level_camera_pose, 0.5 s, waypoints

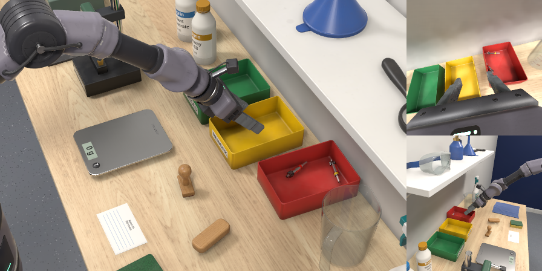R 73 1067 1127, 59 77 27, 41 0 -91, 70. Camera 1231, -2 71 71, 100 3 0
R518767532559577527541500409070

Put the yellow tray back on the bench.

done
